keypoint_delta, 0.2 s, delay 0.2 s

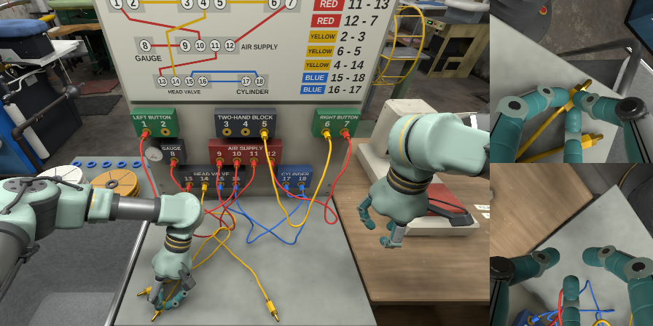R 290 435 293, 13 99 4, -93 14 -33, 28, tips 0 -22 147, 19 11 147, -19 11 147. L -200 635 222, -27 81 -52, -37 -59 -72, 8, tips 0 10 145, 12 -5 145, -12 -5 145. Base. Head 0 40. Camera 1534, 0 65 76, 100 0 0

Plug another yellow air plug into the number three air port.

R500500500504499501495500498t500500500i500500500m500501500 L499481500503504505498495494t500498499i492502497m508502497 B500500500
